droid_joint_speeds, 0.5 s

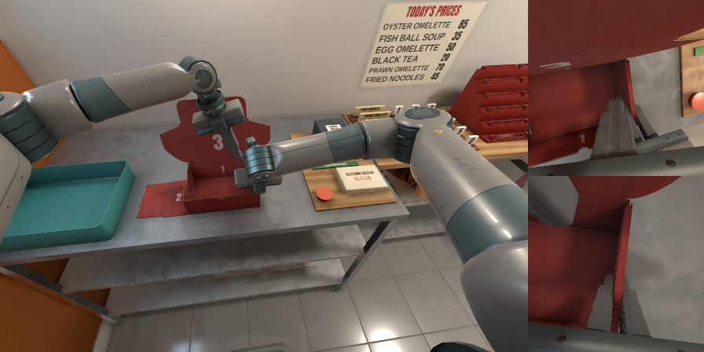R joints 82 23 -102 110 -132 80 -85, 634 -51 848, 47 0 -88, 0 -100 0, 9. L joints 91 21 -90 85 97 -76 64, 667 1 973, 1 -27 -96, 1 -96 27, 0. Torso joints 702. Base. Head -7 46. Camera 137 -11 1428, 69 -9 -72, -13 -99 0

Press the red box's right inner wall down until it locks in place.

[-0.01, 0.03, -0.01, 0.00, -0.02, -0.02, -0.01, 0.94, 0.01, 0.37, -0.08, 0.20, -0.06, -0.10, -0.19, 1.00, 0.009, 0.000, 0.000, 0.000, 0.00, 0.00]
